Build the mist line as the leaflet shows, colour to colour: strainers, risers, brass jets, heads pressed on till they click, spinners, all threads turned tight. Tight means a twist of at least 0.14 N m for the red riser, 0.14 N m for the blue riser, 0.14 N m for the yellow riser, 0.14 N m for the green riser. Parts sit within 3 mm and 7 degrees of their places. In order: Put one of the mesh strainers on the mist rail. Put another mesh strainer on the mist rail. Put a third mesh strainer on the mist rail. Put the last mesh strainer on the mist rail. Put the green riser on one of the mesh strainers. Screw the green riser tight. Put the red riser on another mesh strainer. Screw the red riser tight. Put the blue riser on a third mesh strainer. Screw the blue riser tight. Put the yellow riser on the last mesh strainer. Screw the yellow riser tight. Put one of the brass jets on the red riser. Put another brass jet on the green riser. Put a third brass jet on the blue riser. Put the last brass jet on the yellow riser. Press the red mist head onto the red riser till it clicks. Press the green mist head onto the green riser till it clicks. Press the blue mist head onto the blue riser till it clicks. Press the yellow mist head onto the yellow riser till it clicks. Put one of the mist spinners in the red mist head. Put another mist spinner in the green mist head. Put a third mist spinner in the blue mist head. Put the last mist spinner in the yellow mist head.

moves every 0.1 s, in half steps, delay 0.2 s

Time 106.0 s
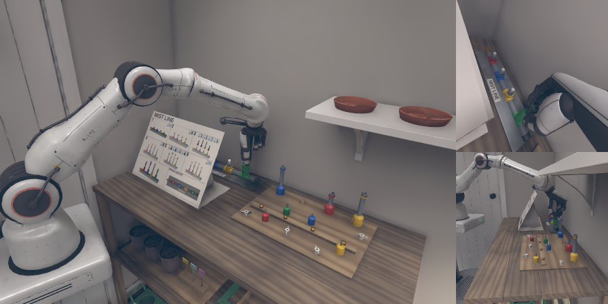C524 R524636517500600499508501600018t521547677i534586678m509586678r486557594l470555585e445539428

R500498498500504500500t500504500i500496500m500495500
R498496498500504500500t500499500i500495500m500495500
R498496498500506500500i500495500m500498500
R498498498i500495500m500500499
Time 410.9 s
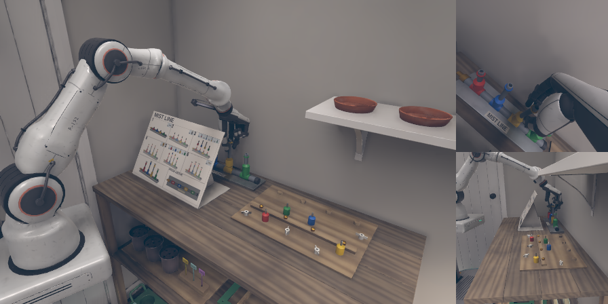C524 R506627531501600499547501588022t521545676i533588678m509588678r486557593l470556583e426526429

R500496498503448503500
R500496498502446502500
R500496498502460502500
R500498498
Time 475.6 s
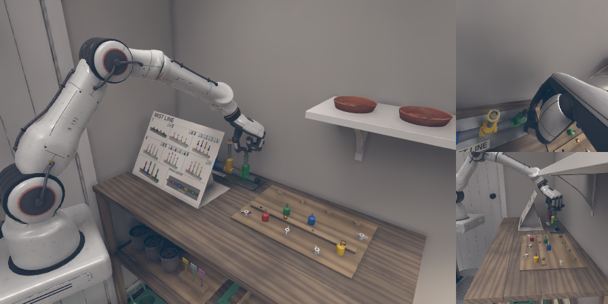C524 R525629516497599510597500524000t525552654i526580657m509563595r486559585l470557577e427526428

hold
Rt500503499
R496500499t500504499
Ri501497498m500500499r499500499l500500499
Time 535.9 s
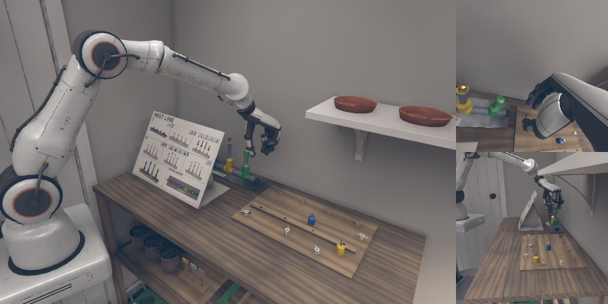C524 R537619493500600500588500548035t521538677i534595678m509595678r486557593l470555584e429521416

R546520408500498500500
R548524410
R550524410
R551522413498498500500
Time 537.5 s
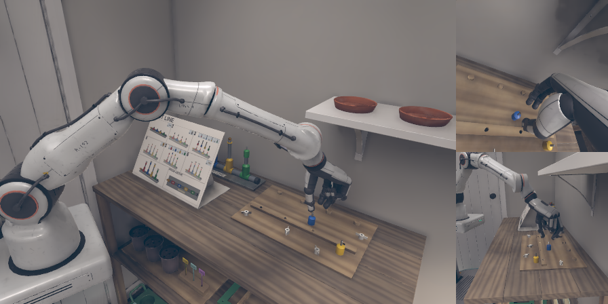C524 R578639441499600500586501552035t521538677i534594678m509594678r486557593l470555584e457540401

hold
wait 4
R498496502
hold
R498498502
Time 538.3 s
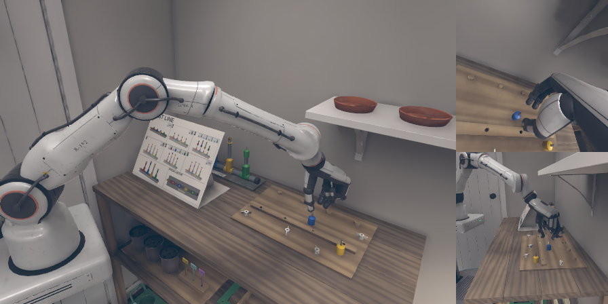C524 R578639441499600500586501552035t521538677i534594678m509594678r486557593l470555584e456540401

hold
hold
R495520505
R492544510
R491558512
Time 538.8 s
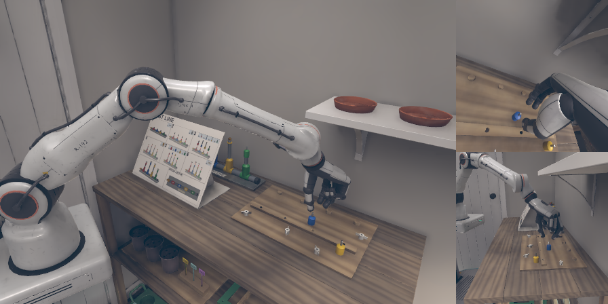C524 R578640442499600500586500551035t521538677i534594678m509594678r486557593l470555584e457540402

R492552509500500498500
R493540505
R495528503
R498512502
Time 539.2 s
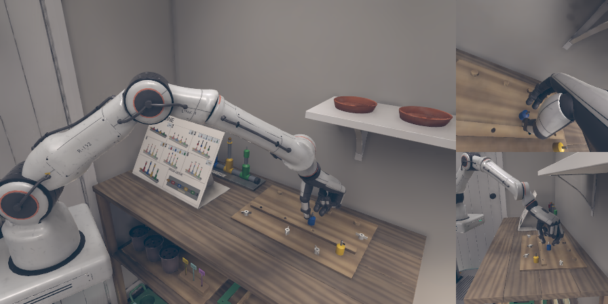C524 R576652444499600500586501552035t521538677i534594678m509594678r486557594l470555584e459543403

R498502500
hold
hold
Rt500502500i500497500m499497500
Rt500504500i500495500m499495500
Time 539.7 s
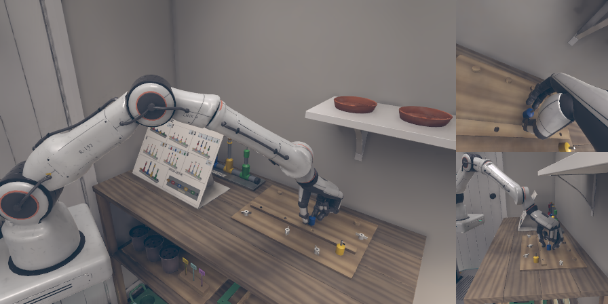C524 R576654445500600500586500552035t521538676i534594678m509594678r486557594l470555584e459544403

Rt500504500i500495500m500495500
Rt500504500i500495500m500495500
Rt500504500i500495500m500495500
Rt500504500i500494500m500495500
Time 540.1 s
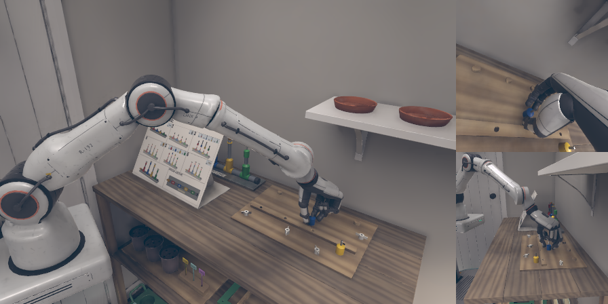C524 R576654445500600500586500552026t522542676i534589678m509589678r486557594l470555584e459544403

Rt500504500i500494500m500495500
Rt500499500i500494500m500499500
Rt500501500i499499500m500499500
Rt500509497i499497498m500497498r500500499l501500499
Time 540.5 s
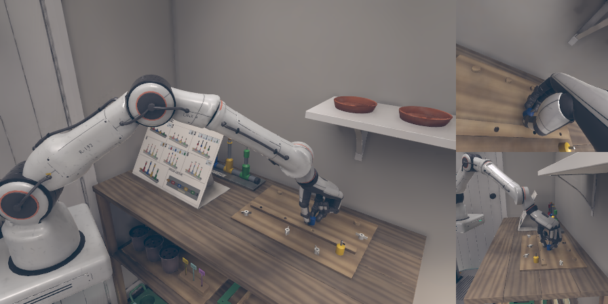C524 R576654445500600500586500552017t522545677i534583679m509584678r486557594l470555584e459544403

Rt501516495i499495497m500493497r500500496l501501496
Rt501514496i499494498
R498494500r500500496l501501496
R494476499r500500496l501501497
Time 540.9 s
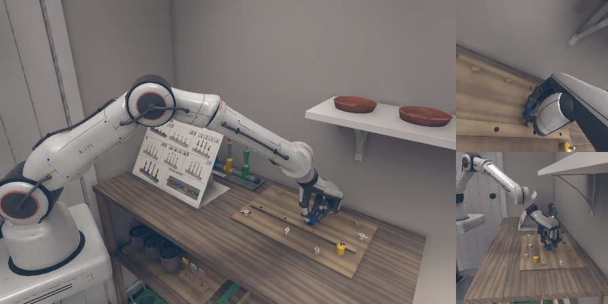C524 R576654445500600500586500552014t522547676i534582678m509584678r486557591l470556582e459544403

R486454499r500500496l500501497
R466434505t501514497i498493498m499493497r499501496l500501497
R448426515t501515496i498492497m499492497r499501496l500501497
R436422529t501516495r500501496l500501497
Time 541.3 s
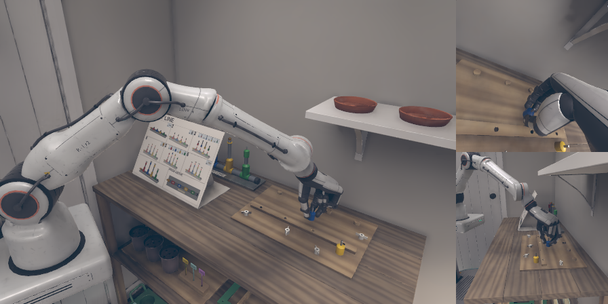C524 R573646445500600500586500552014t522547676i534582678m509584678r486557585l470558577e455538403

R434426541500502502500t501517495i499491497m500491496r500501497l500501497
R433432553r500502497
R432436559498502502500l500501498
R433440565498504502500
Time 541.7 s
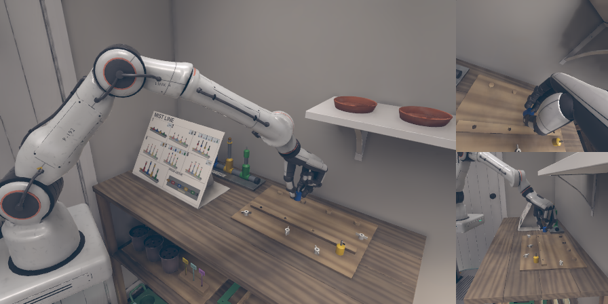C524 R560630453501600501586499550014t522548676i534582678m509584678r486559581l469559573e441526404

R434442570500504502500r499502499
R436446572
R436448572500502502500
R438450573500504502500
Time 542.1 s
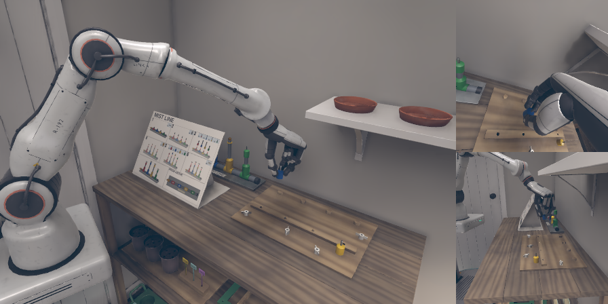C524 R546618468501600500588499548014t522548676i534581678m509584678r486561579l469560572e429518407

R439452575500504502500
R439452577
R439454575500502502500
R439456577500504502500
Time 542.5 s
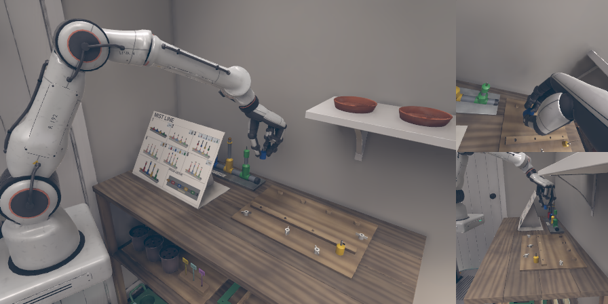C524 R534608483501600500589500546014t522548676i534581678m509583678r485561579l469560572e423516409

R438456579502504500500
R441458577502502500500
R441460577500502500500
R440464581500504502500
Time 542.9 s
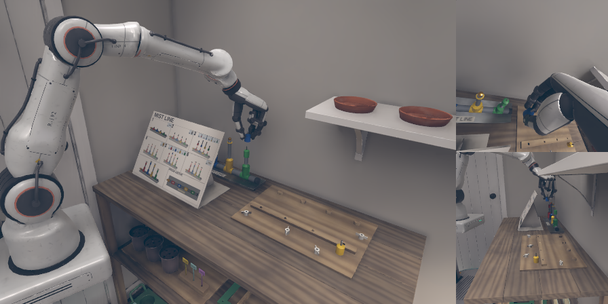C524 R521599500501600500590499543014t522548676i534581678m509583678r485561579l469560572e417515413

R438468581500504502500
R438472581500502500500
R438478581502502500500
R435488582502504500500
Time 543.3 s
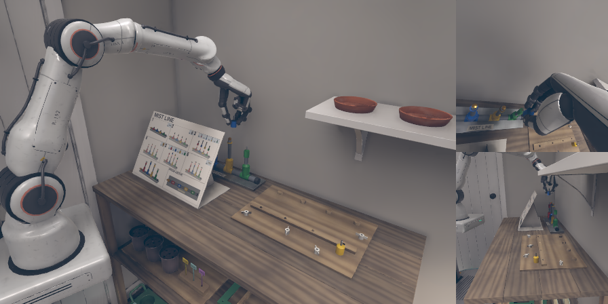C524 R508592519500600499592500540014t522548676i534581678m509583678r485561579l469560572e414516419

R438504579500504502500
R446532570500502502500
R458556554502502500500
R476562528
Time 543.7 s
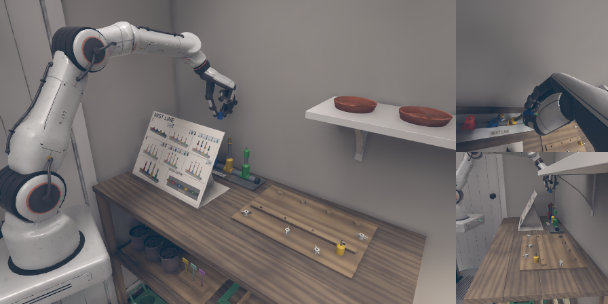C524 R494591537500600499593500537014t522548676i534581678m509583678r485561579l469560572e413520429

R490552508
R500528498
hold
hold
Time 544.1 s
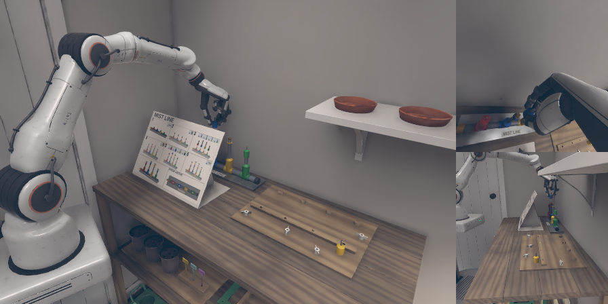C524 R490604543500600499593500537014t522548676i534581678m509584678r485561579l469560572e412524435

hold
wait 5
R501498494
hold
hold
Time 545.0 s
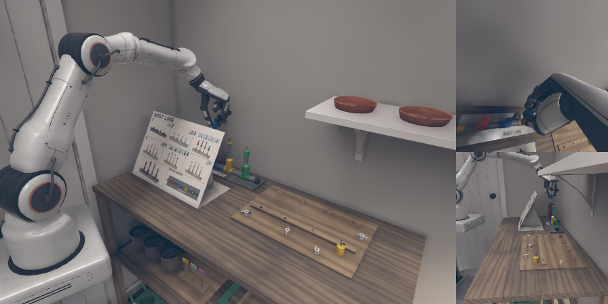C524 R490604543500600500593500537014t522548676i534581678m509584678r485561579l469560572e413524435

hold
R495512505
R493528513498500500500
R493532513
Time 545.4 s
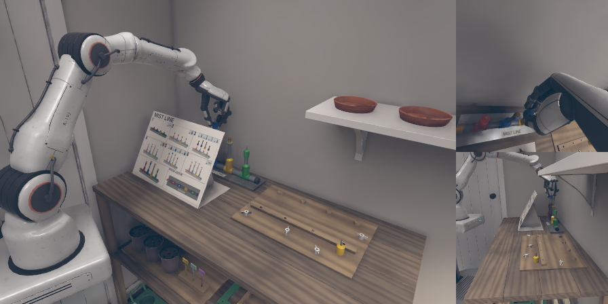C524 R490604543500600500593500537014t522548676i534581678m509584678r485561579l469560572e413524435

R495524505t502517495
R496516499
R498516498
R500518498
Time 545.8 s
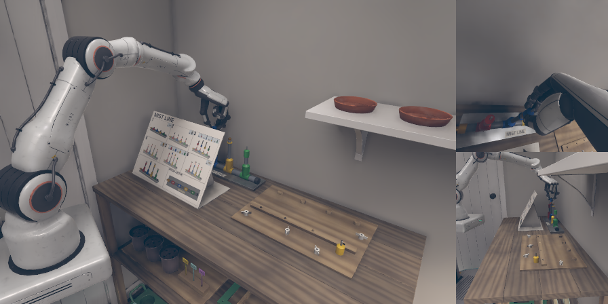C524 R489610545500600499593500537014t522548676i534582678m509583678r485561579l469560572e413526438

R500516498
R499510496
R499506496
hold
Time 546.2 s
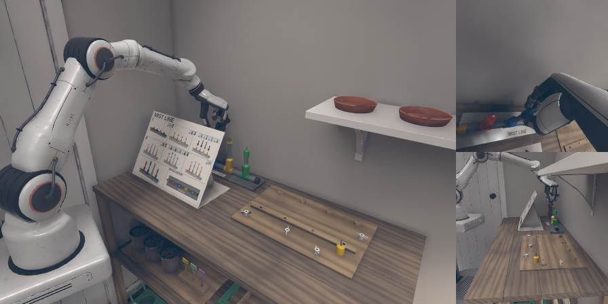C524 R489613546500600499593500537014t522548676i534581678m509583678r485561579l469560572e413526439

hold
R499510496t502521493i497490496m499490496
R499518496t503530488i496485494m499486493l501499501
R501524496t503531488m499485493
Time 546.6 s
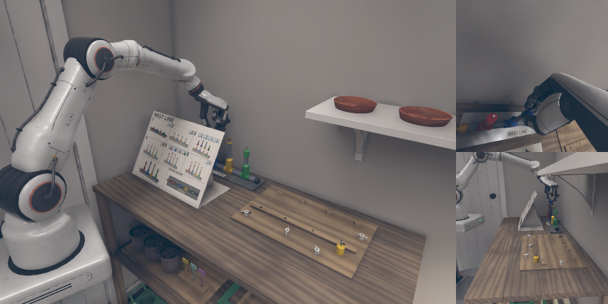C524 R489614546500600499593500537013t522548676i534581678m509583678r485561579l469560572e413526439

R501528494t503531488i497483494m499485493
R501530494
R501532494
R501522494
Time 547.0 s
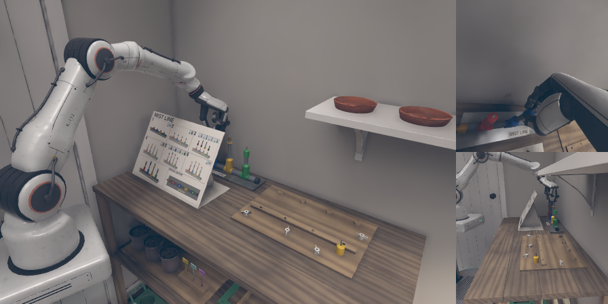C524 R488616546501600500593499537012t523548676i534580677m508581676r485561580l469559573e414527439

R501512494
R501512494
R501512494
hold
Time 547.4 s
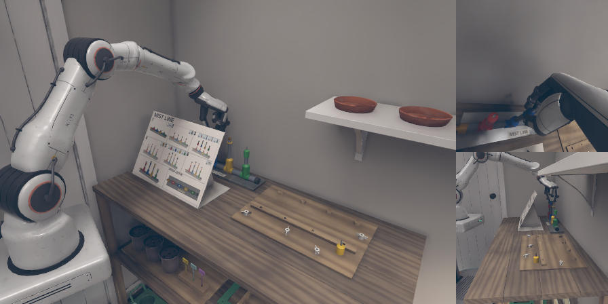C524 R488616546501600500593499537012t523548676i534580677m508581676r485561580l469559573e413527439

hold
Rt501517495i498493497m500493497
R501512494498498500500t500501500i500499500m500499500
Rt500499500i500501500m500501500
R501510494498498502500t500499500i500501500m500502500
R501508494500496502500t500499500i500502500m500503500
R499496496t500498500i500502500m500503500
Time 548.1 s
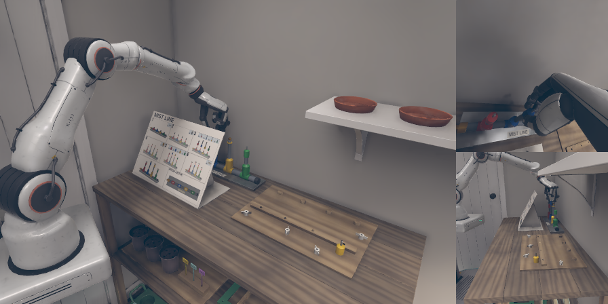C524 R489617546501600499592499538016t523545677i534581678m508582676r485561580l469559573e414527439

R499476496t499492500i500512500m500509501r500497504l500499502
R498458498i500514500m501509501r501496505l501497508
R498446498t499496500i499509500m501507501r500498508l500499506
R501446496t499500500i499502500r500499505l500499503
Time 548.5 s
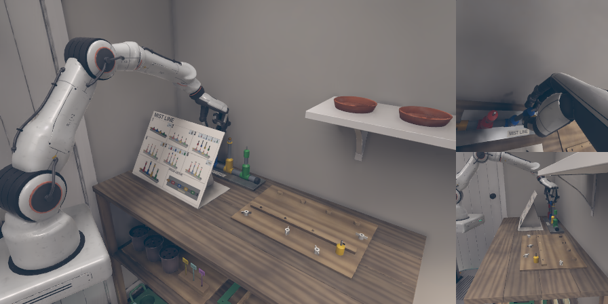C524 R489616546500600499592500540024t523541677i534586678m508587677r486560581l469559573e414526438

R513444488r500500503l500500502
R527446477t500501500i500499500r500500503l501500502
R552468458500498498500r500500503l501500502
R572496442r500500503l501500502
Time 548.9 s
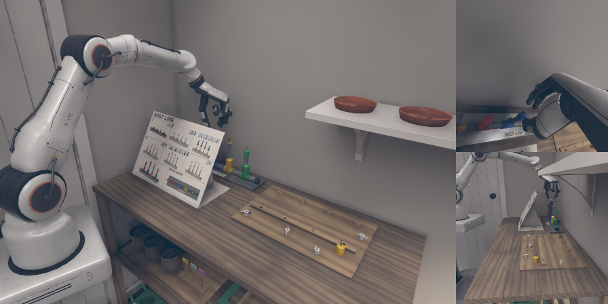C524 R490603544501600499592500540036t521538677i533595678m509594678r486557589l469556580e413524435

R580518433502500498500r500500503l500500502
R577526435503500497500l500500502
R574526430r500500502
R569524427501500496500l501499501
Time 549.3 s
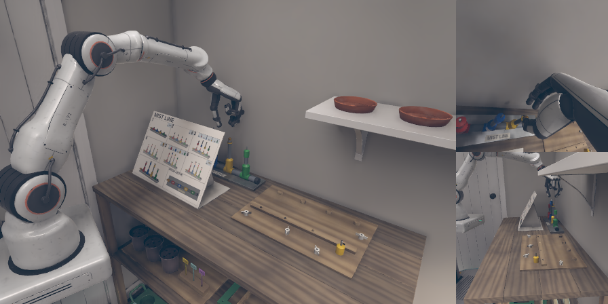C524 R506603532502600500591499541035t521538677i534595678m509594678r486557593l469556583e418522429

R566522422503500497500l501499501
R565520418
R563518415500500498500
R561518415500500498500
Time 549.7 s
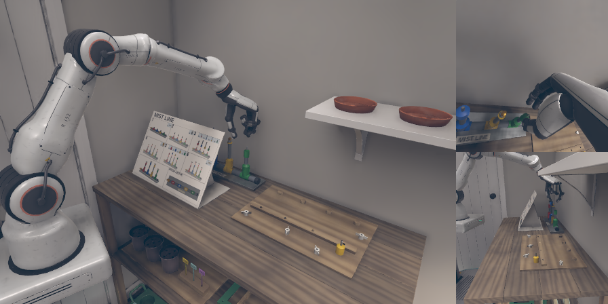C524 R519608519503600501591497541035t521538677i534595678m509594678r486557594l470556584e421521425

R559516414
R559514414500500498500
R556514412
R556514412500500498500
